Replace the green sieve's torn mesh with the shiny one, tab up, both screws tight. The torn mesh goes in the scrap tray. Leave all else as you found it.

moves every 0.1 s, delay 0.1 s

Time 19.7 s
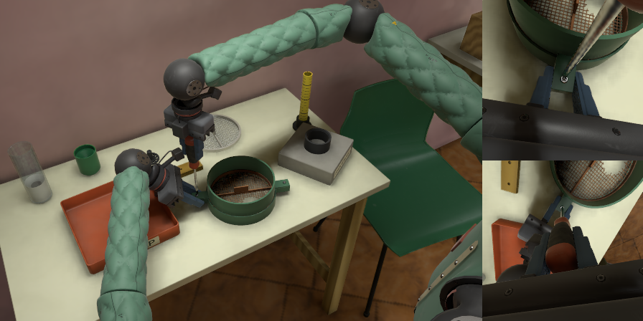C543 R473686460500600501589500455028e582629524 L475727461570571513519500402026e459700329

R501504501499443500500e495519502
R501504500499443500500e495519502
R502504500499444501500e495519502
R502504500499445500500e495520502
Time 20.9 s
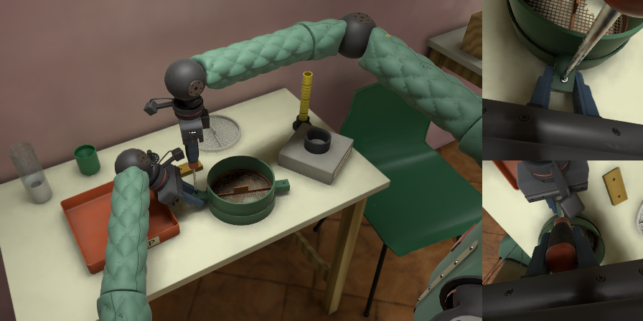C543 R473686460499600501460498592028e581642526 L475727461569571513519500402026e459700329

R503504500499443498500e493516498
R503504500499444498500e495516499
R502502500500444499500e493513497
R502502500500443499500
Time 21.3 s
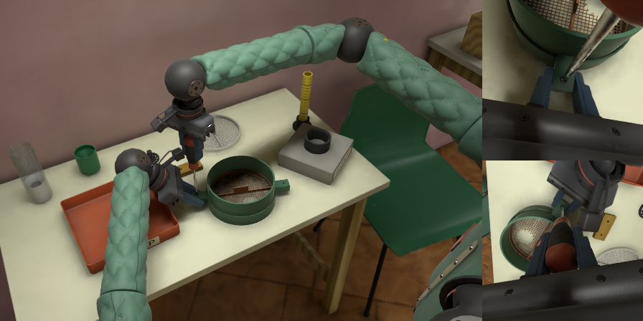C543 R473686460499600500411499545028e580644527 L475727461569571513519500402026e459700329

R502502500500444499500
R503502500500444499500e495512498
R503502500500445499500
R502502500500444498500e495509497
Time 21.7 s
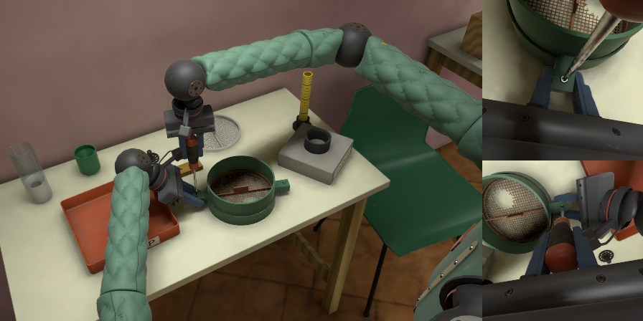C543 R473686460499600500405499468028e580648527 L475727461569571513519500402026e459700329

R502501501501444498500
R502501501501444499500
R503501501500444499500e494511497
R503501501501444499500
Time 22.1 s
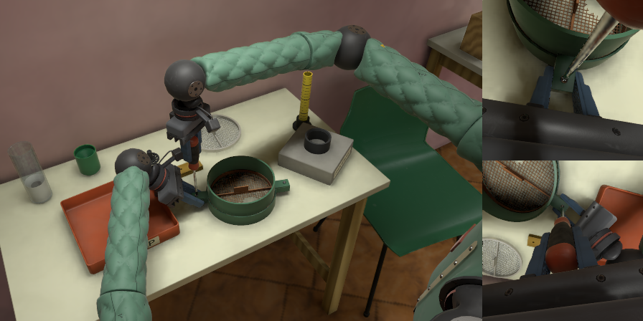C543 R473687460499600500455500411028e579650527 L475727461569571513519500402026e459700329

R503501501501448499500
R502501501501465499500
R502501501501486499500
R502501501501497499500
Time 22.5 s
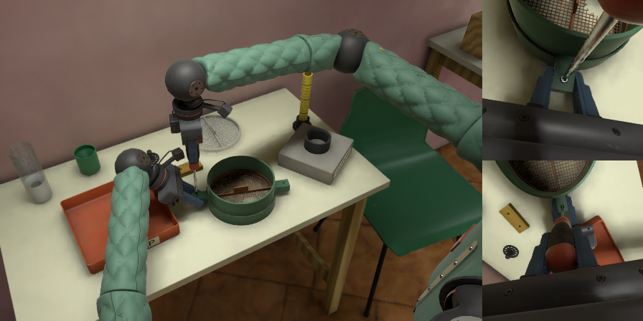C543 R473687460499600499521500402028e579652527 L475727461569571513519500402026e459700329

Re496501497
hold
hold
R502497500
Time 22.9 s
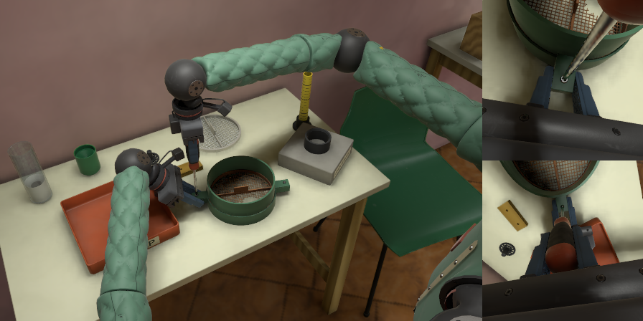C543 R473687460499600499524500403028e579652527 L475727461569571513519500402026e459700329

R502493500501504499500
R502492501501522499500
R502495501500543499500e497497497
R502498500500554500500e497497497
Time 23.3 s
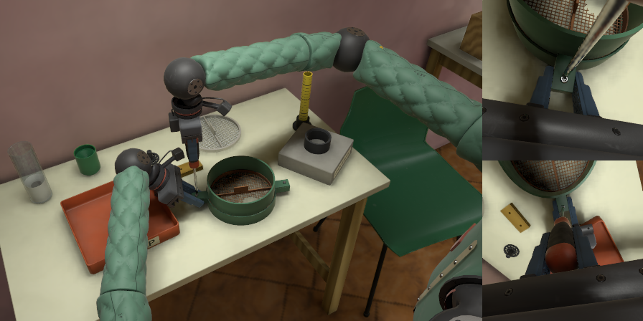C543 R473685460500600500512500401028e579651527 L475727461569571513519500402026e459700329

R502498500500558500500
R501497500500557500500e498499498
R501498500500557500500
R502498500501556500500
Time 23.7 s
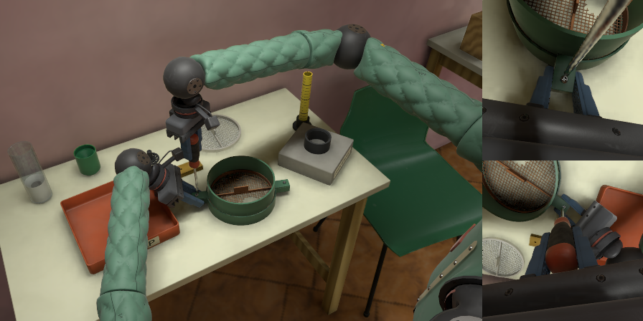C543 R473685460500600500438500422028e579648526 L475727461569571513519500402026e459700329

R502499500501558500500e498499498
R502498500500557500500
R502498500500558500500e497496497
R502499500500557500500
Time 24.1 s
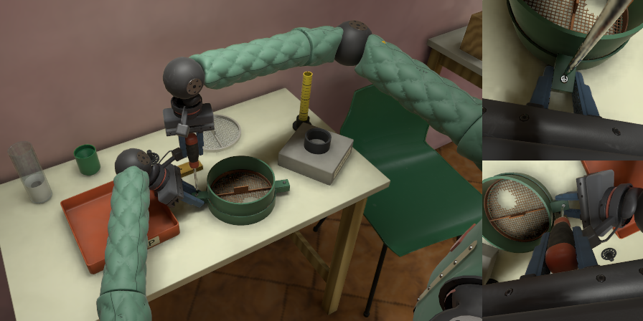C543 R473685460501600500400501490028e579646526 L475727461569571513519500402026e459700329

R502498500500558501500e497495497
R502498500500556501500
R502497500500558500500e497497497
R501499500500558500500e496496496
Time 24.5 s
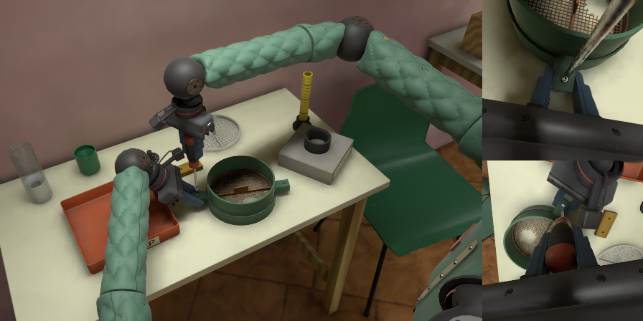C543 R473685460500600500424500565028e580642526 L475727461569571513519500402026e459700329

R501498500500557500500
R502498500500557500500e499496498
R502499500500558500500
R501498500500558500500e498495497
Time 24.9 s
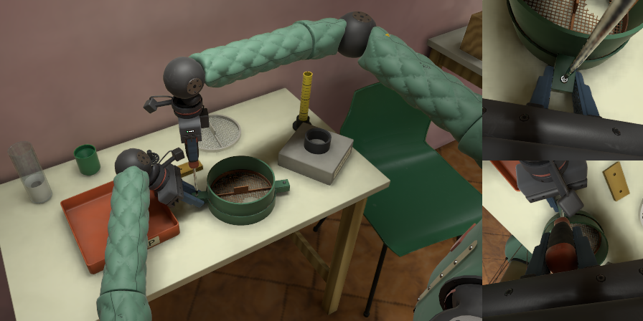C543 R473685460501600500495500600028e581639526 L475727461569571513519500402026e459700329

R501497500500557501500
R501498500500556501500e498494497
R502499500500557500500
R501498500500558500500e497493495
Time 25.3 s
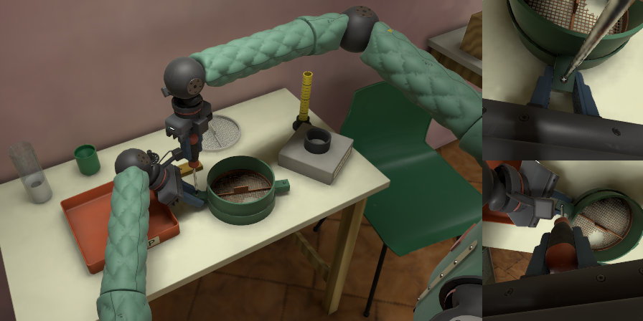C543 R473685460500600500576500565028e582634525 L475727461569571513519500402026e459700329

R501498500500553500500
R501497500500536501500
hold
R502498500500502500500
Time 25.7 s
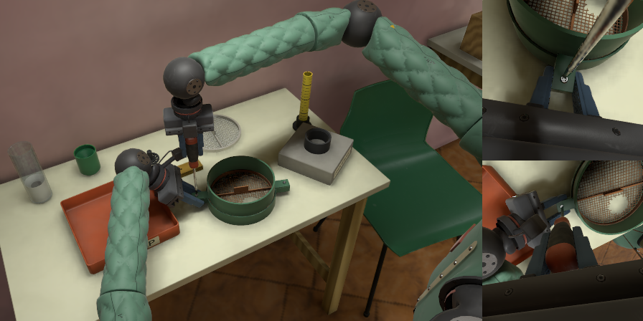C543 R473685460500600500599500512028e582631525 L475727461569571513519500402026e459700329

hold
R502499500
R501503500
R501506500500496500500
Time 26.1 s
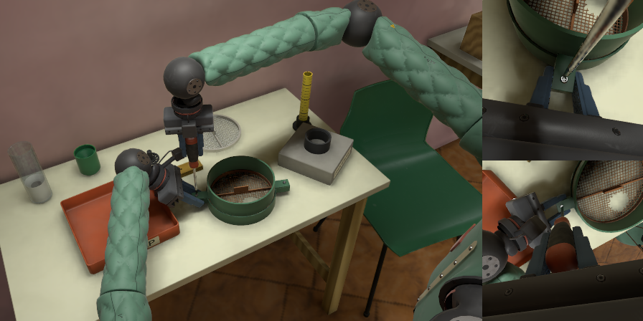C543 R473685460500600500600500510028e582631525 L475727461569571513519500402026e459700329

R501504500500478500500e494511499
R502501500500457500500e495512500
R502501500500445500500
R502501500500443500500
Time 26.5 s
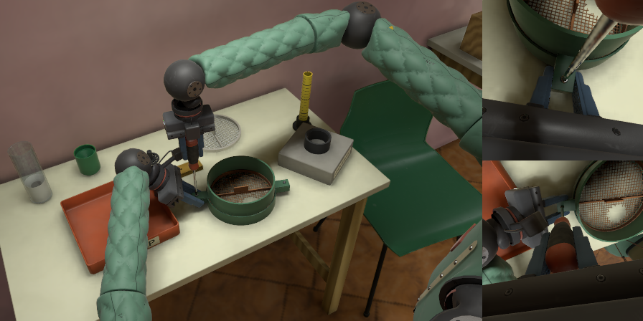C543 R473687460500600500592500539028e582633525 L475727461569571513519500402026e459700329

R502501500499441500500e494517500
R502501501499443500500
R502501500499443500500
R502501500500441499500e492517498
